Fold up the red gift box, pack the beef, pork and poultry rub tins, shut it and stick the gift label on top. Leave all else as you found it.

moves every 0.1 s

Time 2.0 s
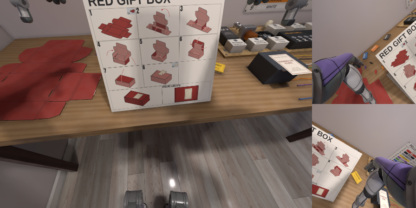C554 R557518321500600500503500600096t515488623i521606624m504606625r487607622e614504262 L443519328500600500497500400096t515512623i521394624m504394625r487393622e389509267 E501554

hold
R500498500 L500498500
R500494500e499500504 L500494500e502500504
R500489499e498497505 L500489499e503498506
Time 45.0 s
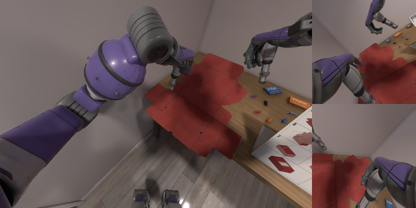C554 R580561333500600500494500600051t513471615i520536608m506538605r490536601e625530249 L525569329511598513435517426071t516512623i515394624m506456575r490459566e444571296 E501554

Rt501510506i499546520m500500482r501497487
Rt501514507i497558513m500503476r501499477
Rt501512505i495548501m500505479r500503473
Ri496527495r499506479
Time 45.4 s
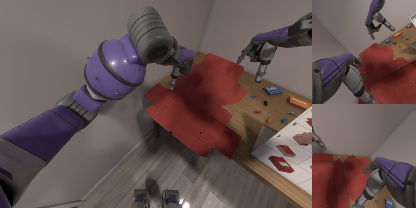C554 R580561333500600500494500600068t514485622i518596627m506540581r491535577e625530249 L525569329511598513435517426071t516512623i515394624m506456575r490459566e444571296 E501554

Rr499505489
Rm500502497r500503496
Rm500502497
B499500498
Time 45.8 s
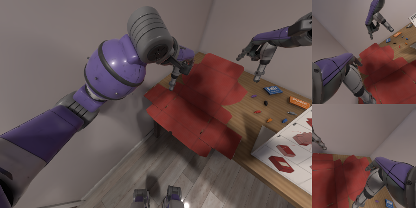C554 R580561333500600500494500600070t515488623i516602625m506543575r490540566e625530249 L525569329511598513435517426071t516512623i515394624m506456575r490459566e444571296 E501554

B493499489
B483499474
B473498459
B464498446
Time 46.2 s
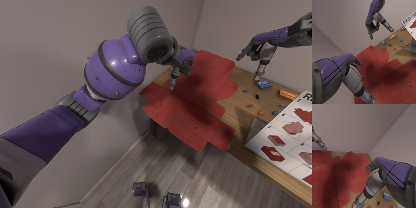C554 R580561333500600500494500600070t515488623i516602625m506543575r490540566e625530248 L525569329512599513435517426071t516512623i515394624m506456575r490459566e445571295 E501554

B458498436
B455498430
B453498427
B453499427
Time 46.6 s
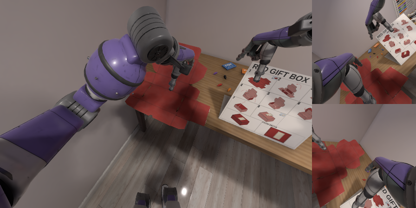C554 R580561333500600500494500600070t515488623i516602625m506543575r490540566e625530249 L525569329511599513435517426071t516512623i515394624m506456575r490459566e444571295 E501554

B455499431
B461498439
B468498450
B476499463
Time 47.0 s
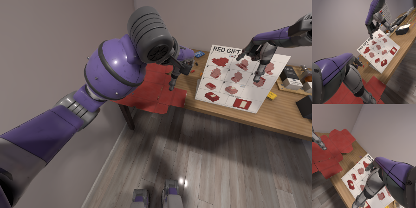C554 R580561333500600501494499600070t515488623i516602625m506543575r490540566e625530250 L525569330511598513435517426071t516512623i515394624m506456575r490459566e444571296 E501554

B485499477
hold
hold
hold
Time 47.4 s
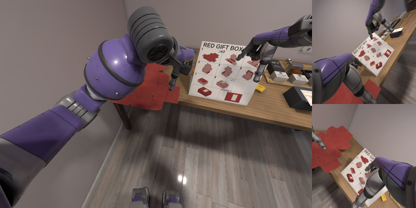C554 R580561333500600500494500600070t515488623i516602625m506543575r490540566e625530250 L525569330511598513435517426071t516512623i515394624m506456575r490459566e444571296 E501554

hold
hold
hold
hold
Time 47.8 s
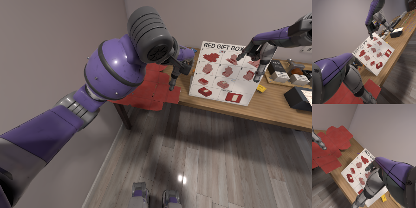C554 R580561333500600500494500600070t515488623i516602625m506543575r490540566e625530250 L525569330511598513435517426071t516512623i515394624m506456575r490459566e444571296 E501554

hold
hold
hold
hold
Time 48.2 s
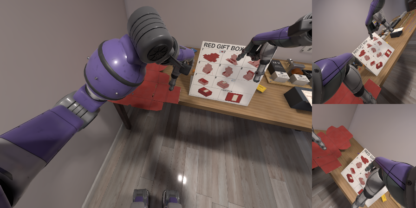C554 R580561333500600500494500600070t515488623i516602625m506543575r490540566e625530249 L525569330511598513435517426071t516512623i515394624m506456575r490459566e444571296 E501554

hold
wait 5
R500502500 L500502500
R500507500499500500500e500509502 L500507500499500500500e502509501
R500514500e500517504 L500514500e504517502
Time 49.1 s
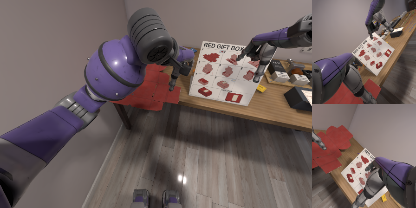C554 R580562333500600500494500600070t515488623i516602625m506543575r490540566e625530249 L525569329512599513435517426071t516512623i515394624m506456575r490459566e445572295 E501554

R500520501e501524505 L500519500e505525505
R500520501500500500500e502526504 L500520501500500500500e506528507
R500525499e502529503 L500524500e507532506
R500527499e502529501 L500526500e505532504
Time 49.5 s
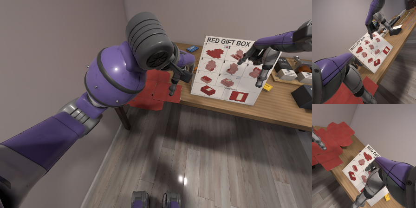C554 R580562327500600498494502600070t515488623i516602625m506543575r490540566e626532245 L524570324511599511435516426071t516512623i515394624m506456575r490459566e447575291 E501554

R500525500e501526501 L500525500e504530503
R500522500e501525502 L500523500e505528504
R500520500e501524502 L500520500e505526505
R500520500e501523502 L501519500e505524504
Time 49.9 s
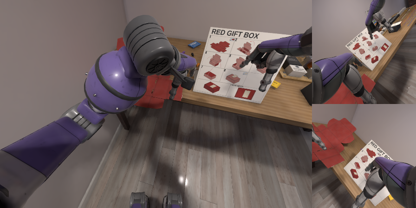C554 R579562323500600499494501600070t515488623i516602625m506543575r490540566e626532242 L524569320511599512435516426071t516512623i515394624m506456575r490459566e448576289 E501554

R500519500e501522502 L500519500e504523503
R500520500e501521501 L500520500e503523502
R500520500e501521501 L500520500e503523502
R500518500e501521501 L500519500e503522503
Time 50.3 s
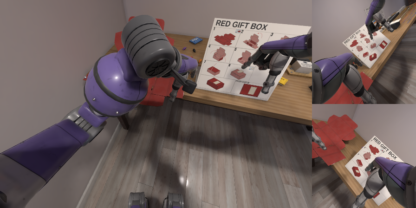C554 R579561321500600499494501600070t515488623i516602625m506543575r490540566e626532240 L524568317512599512435516426071t516512623i515394624m506456575r490459566e450577287 E501554

R500519500e501521501 L500519500e503522502
R500520500e501521500 L500520500e503523502
R500521500e501520500 L500521500e503524501
R500521500e501521500 L500521500e502524501
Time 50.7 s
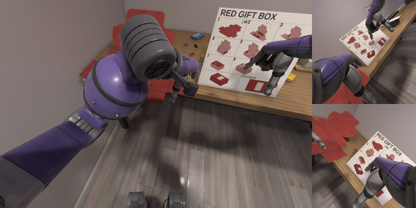C554 R579560318500600499494501600070t515488623i516602625m506543575r490540566e626532238 L524568315512599512435516426071t516512623i515394624m506456575r490459566e451578286 E501554

R500521500e501521500 L500521500e502523501
R500521500e501520500 L500521500501500500500e502523501
R500521500501500500500e501520499 L500522500e502524500
R500522500e501521499 L500522500e503524500
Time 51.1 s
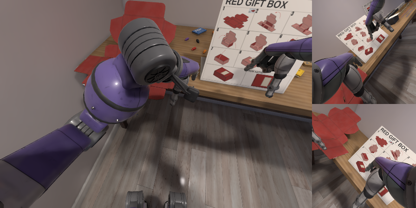C554 R579560316500600499494501600070t515488623i516602625m506543575r490540566e627531236 L524568313512599513435517426071t516512623i515394624m506456575r490459566e451579284 E501554

R500521500e501519500 L500520500e504523501
R500519500e501519501 L500519500e505523502
R500516500e500521502 L500516500e506521504
R500511500e500517502 L500511500e506516504
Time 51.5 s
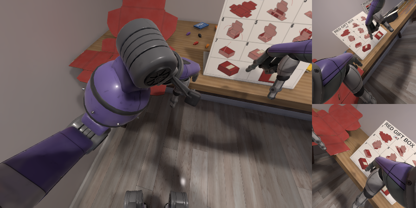C554 R579559314500600500494500600070t515488623i516602625m506543575r490540566e627531234 L524567311512599513435517426071t516512623i515394624m506456575r490459566e453580283 E501554

R500506500e500509501 L500505500e504509501
Re500502500
hold
R500501500
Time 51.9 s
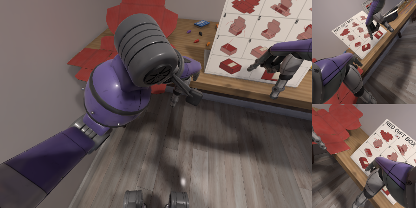C554 R579558314500600500494500600070t515488623i516602625m506543575r490540566e627531234 L524566310512598513435517426071t516512623i515394624m506456575r490459566e455580283 E501554

hold
hold
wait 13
E500498
E504481
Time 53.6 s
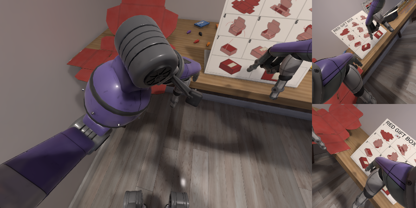C554 R579559314500600500494500600070t515488623i516602625m506543575r490540566e627531233 L524566310512599513435517426071t516512623i515394624m506456575r490459566e454580283 E501554

E510455
E516430
E517424
E513441
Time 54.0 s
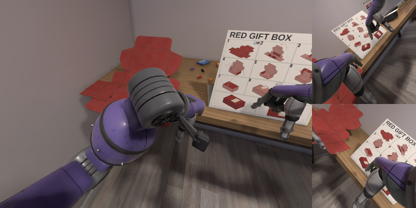C538 R584564306500600500500500600070t515488623i516602625m506543575r490540566e627536223 L528571306512599512431517430071t516512623i515394624m506456575r490459566e457585282 E505539

hold
hold
hold
hold
hold
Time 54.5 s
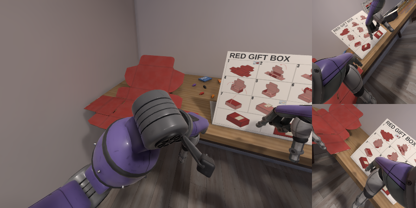C534 R585565304500600500501500600070t515488623i516602625m506543575r490540566e627538221 L530573305512599512430517431071t516512623i515394624m506456575r490459566e458587282 E506534

hold
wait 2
R484501511500495500500t500502501i499498501 L481501508502498499500t500492502i500508502e471496505
R468502522500491500500t500507501i499493500 L462502515504497497500t500485502i500514502e442492506
R459503528500489499500t500511501i500490500 L451503520505496496500t500484499i500517497e435495498
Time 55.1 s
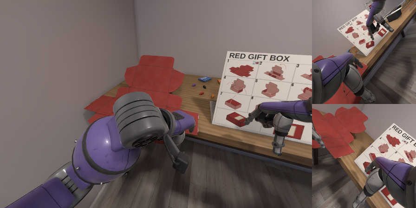C534 R576566310500600500493500600064t515491624i515596626m506543575r490540566e624546231 L520573309514598516432522430055t516501624i515406625m506456575r490459566e446585283 E506534

R460502527500488499500t500512501i500496500 L452502519504496496500t500487493i500512493e445501486
R461502526500488500500t500506501 L454501518504496496500t500489486i500511485
R462502525500489500500t500507501i500490501m500500498r500500499 L454502518504496497500t501488489i500508493
R460503526499488499500t500493499i500498500m501500500r499500500 L452503519504496497500t500487498i501513496m500500498r500500498
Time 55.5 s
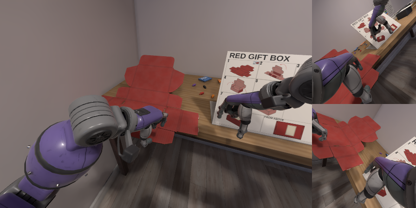C534 R560567321501600499476501597049t515502626i515588626m506544574r490540566e614556252 L500574317518596523438529427031t516485612i515421613m506456574r490459566e424586276 E506534

R461503525499488499500t500499499 L454502519504496496500t499499496i500501495m500501500r500501500
R461503525500489500500t500498498i500504499m500500501 L454502519505496496500t500494493i501505493m500500499r500500499
R460503526500488500500t500500499 L452502519505496497500t501487490i502511491m500500497r500500498
R461503525500488500500t500502500 L453502518505496497500t500502497i500498498m500500501r500500501
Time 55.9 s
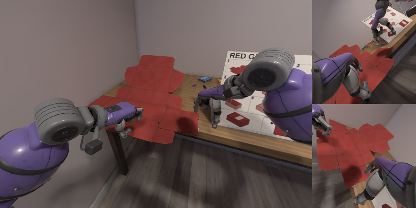C534 R543568332502600498459503591054t515499624i515591625m506543574r490540566e602558267 L480574325522593530444538426015t516474605i517432605m506456572r490459564e407584262 E506534

R461503525500488500500t500512501i500488501m500500499r501500499 L453502519504496497500i499493501
R461502525500489500500t501526500i502475499m500500497r501500497 L454504518504496496500t500510502m500500502r500500502
R461502525500489500500t500498500i500502500m501500500r501500500 L457506517504496496500
R461503525501488500500t500491499i500512499m500500501r500500501 L470515512503497498500e492503475
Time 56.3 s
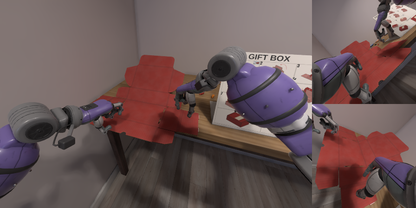C534 R526569343503600497444504583037t515511626i516581626m507543573r491540565e588557279 L461576333525589537450545426029t516484607i516422608m506457574r490460566e396581249 E506534

R460503525501488501500 L485525507502498499500t500501500
R461503525500488501500 L496531503
R461502524500488500500 L499530501
R460502525500488500500 L500520500
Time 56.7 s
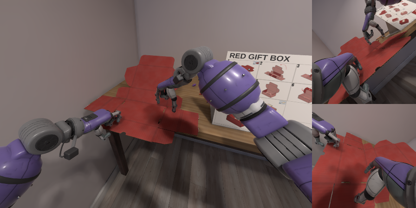C534 R510570353503600497430504571051t515502624i515591625m506544574r490540566e573553287 L459589334525589538451546426030t516484607i516422608m506456574r490460566e397585242 E506534

R460504524500488500500 L500508500
R464507522501489500500
R470512519501491500500
R482519512501494500500
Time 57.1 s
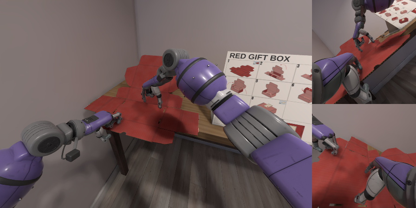C534 R495574362504600497420505560051t515502624i515591625m506544574r490540566e555547292 L459589334525589538451546426030t516484607i516422608m506456574r490460566e397586241 E506534

R493524505
R500518501
hold
hold
hold
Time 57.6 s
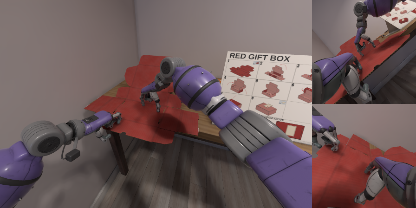C534 R495580362504600498419504559051t515502624i515591625m506544574r490540566e553550292 L459589334525589538451546426030t516484607i516422608m506456574r490460566e397586241 E506534

R501505501 L503500507
R501510501 L505500513
R501512501 L506500516
R500509500 L505500515
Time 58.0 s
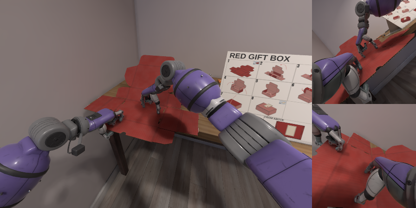C534 R495583363503600498419504559051t515502624i515591625m506544574r490540566e553552291 L461589339525589538451546426030t516484607i516422608m506456574r490460566e399586245 E506534

R500508500 L503500509
R501509500 L502499504
R501509500i500502501 L500492501500499500500
L499483501
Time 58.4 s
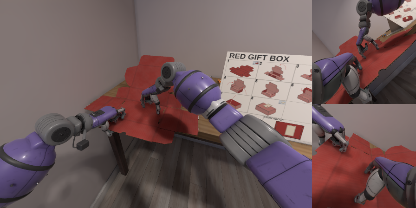C534 R495583363502600499419502559050t515502624i515590625m506544574r490540566e553553292 L462588341525589538451546426030t516485607i516422608m506456574r490460566e401586249 E506534

L500479503
R501509500498500498500i500503500 L501478505
Ri500504500 L502478508
L504480512499500501500t499498499
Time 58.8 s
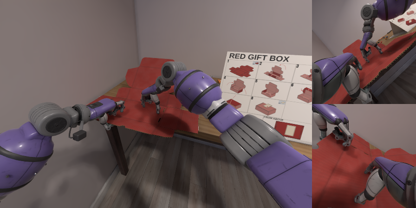C534 R495582363501600500419501559050t515502624i514590626m506544574r490540566e554553292 L462579343525589539452546425032t516486608i516422608m506456574r490460566e400584254 E506534

Ri501504499 L505482516497500502500
Rt500501500 L507485519494500503500t500497498
Rt500506500i502496500m500500499r500500499 L508489522491500505500
Rt500510500i502490501m500500497r500500497 L509493524489500507500t500497498
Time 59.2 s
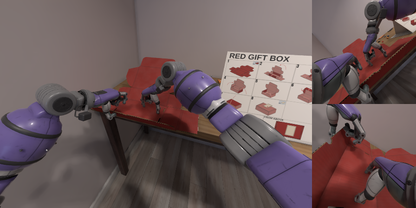C534 R495583363502600500419502559049t515503624i514591625m506544574r490540566e554553292 L464573349520593532450538422031t515485607i516422608m506456574r490460566e404578267 E506534

Rt500507500i502492501 L509498524487500509500t500497498
Rt500502501i502495501m500500497r500500497 L510501524487500509500
Rt500498500i502497500m500500497r500500497 L509504524488500508500
Rt500493500i502501500m500500503r500500503 L508507523490500507500
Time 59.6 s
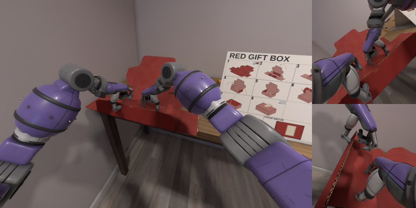C534 R495583363502600500420501559044t515508625i513591625m506544570r490540562e554553291 L467573358509599514446517417029t516484607i516422608m506456574r490460566e413570281 E506534

Ri502501500 L508510522492500506500
L507512519494500504500
Ri503500501 L504509512
L501505505499500501500t499500499
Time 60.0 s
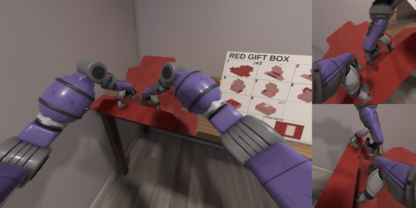C534 R495583363502600500420502559050t515503625i514592625m506544574r490540566e554553291 L470577365503600505446506416028t516483606i516422608m506456574r490460566e420566288 E506534

L500503502
Lt499501500
Ri504499501
Lt499501500
L499502500t498504502i499498503
L496497491503500498500t497510511i499492511
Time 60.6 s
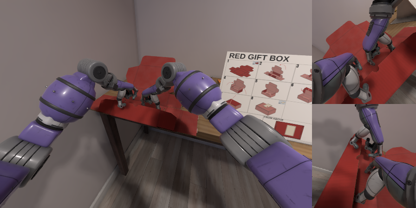C534 R495583363502600500420501560051t515502625i515592625m506544574r490540566e554553291 L470577365503600505446506416030t516484607i516421608m506456574r490460566e420566288 E506534

L493491481507500495500t497515516i499488517
Ri503499501 L490490474511500493500t497517514i500485513
L490490474512500491500t495515506i501488506
L490485476512501491500t498512500i501489500
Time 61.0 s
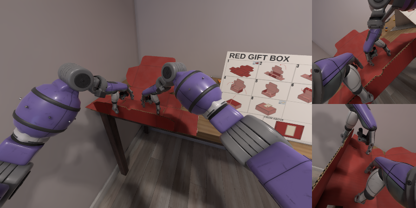C534 R495583363501600500420501560050t515502625i515592626m506544574r490540566e554553291 L467572356512597520447523418060t512505624i515403625m506456574r490460566e410572278 E506534

L489478482511501493500t503508499i500491498
L489470493506499495500
L490467506500497496500t504501500
Ri504499500 L491476521496494493500
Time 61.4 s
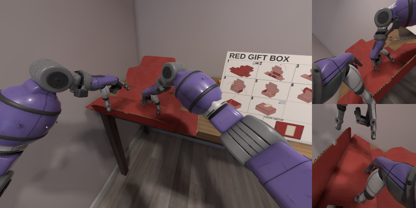C534 R495583363501600500420501560050t515502625i515592626m506544574r490540566e554553291 L463560353520594529451535420072t514513623i515394623m506456574r490460566e405571275 E506534

L490490531493491490500
L489498535492489489500
L490500535493488489500
L490501535493487489500
